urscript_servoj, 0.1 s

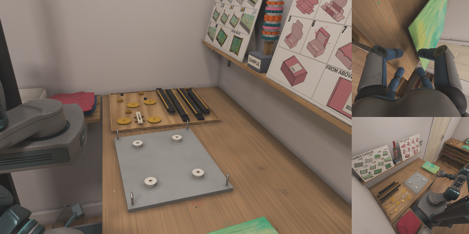R joints 128 -46 43 118 -44 -16 -8, 247 -543 43, 73 -37 -58, 4 -82 58, 56, tips 0 -37 157, 38 0 157, 0 38 158, -37 0 158. Torso joints 557. Base. Camera 280 -845 520, 21 87 -44, 97 -24 1
servoj([2.2295, -0.8072, 0.7586, 2.0577, -0.7603, -0.2711, -0.1374])
rq_move(166)
set_thumb([0.000, -0.037, 0.157])
set_index([0.038, 0.000, 0.157])
set_middle([0.000, 0.038, 0.158])
set_ring([-0.037, 0.000, 0.158])
set_torso([0.557])
set_base([0.000, 0.000, 0.0000])

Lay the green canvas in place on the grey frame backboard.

servoj([2.2009, -0.7994, 0.7643, 2.0381, -0.7456, -0.2732, -0.1124])
set_thumb([0.000, -0.038, 0.157])
set_middle([0.000, 0.038, 0.157])
set_ring([-0.038, 0.000, 0.157])
set_base([0.000, 0.000, 0.0002])
